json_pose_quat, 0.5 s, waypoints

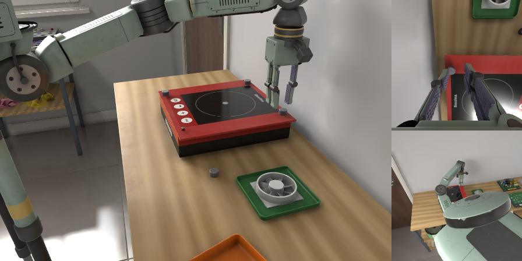R 672 -436 118, -1 0 -100, -87 50 1, 33. Base. Camera 15 -794 441, 61 62 -50, 70 -72 -3
{"arm": {"position": [0.672, -0.436, 0.118], "rotation": [0.005, 0.502, -0.865, -0.004], "gripper": 0.033}, "base": [0.000, 0.000, 0.000]}

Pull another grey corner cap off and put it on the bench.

{"arm": {"position": [0.688, -0.437, 0.106], "rotation": [-0.002, 0.501, -0.865, 0.001], "gripper": 0.034}}
